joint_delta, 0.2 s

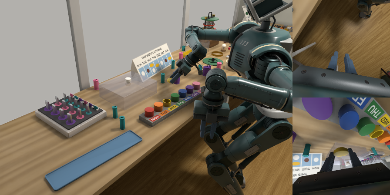R joints 87 18 -92 118 -132 93 -84, 445 1 110, 62 4 -78, -6 100 0, 44. L joints 90 102 -78 109 -86 101 -84, 299 520 152, 1 0 -100, -100 2 -1, 21. Torso joints 303. Base. Camera 412 1218 685, 13 -86 -50, -99 -15 0

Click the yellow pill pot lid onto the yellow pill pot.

R503415499416504467462490 B500500500
